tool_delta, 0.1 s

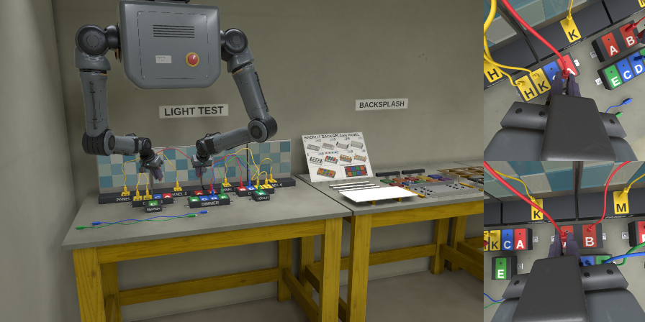R -224 450 1783, -23 79 57, 93 0 37, 12. L -420 451 1730, 20 85 49, 93 0 -37, 12. Base. Camera 595, 0 21 98, 100 2 0

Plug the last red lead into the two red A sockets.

R497499528488516512488 L507505532506516492488 B500500500
